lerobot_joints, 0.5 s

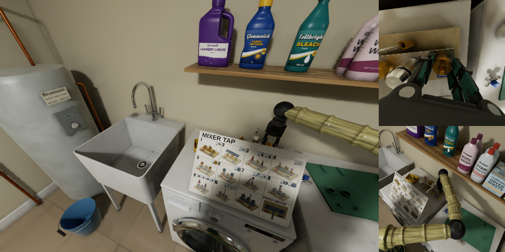R joints 106 75 73 101 -87 -88 -105, 679 -545 943, -1 0 -100, -77 -64 1, 39. Torso joints 611. Base. Camera 138 -10 1478, 83 -9 -56, -11 -99 0
{"j1.pos": 105.5, "j2.pos": 75.5, "j3.pos": 73.3, "j4.pos": 101.4, "j5.pos": -86.5, "j6.pos": -88.0, "j7.pos": -104.7, "grip.pos": 35, "t1.pos": 610.7, "forward.pos": 0.0, "left.pos": 0.0, "turn_left.pos": 0.0}

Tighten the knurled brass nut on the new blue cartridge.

{"j1.pos": 106.9, "j2.pos": 75.5, "j3.pos": 71.7, "j4.pos": 101.6, "j5.pos": -86.4, "j6.pos": -87.6, "j7.pos": -46.6, "grip.pos": 26, "t1.pos": 608.7, "forward.pos": 0.0, "left.pos": 0.0, "turn_left.pos": 0.0}
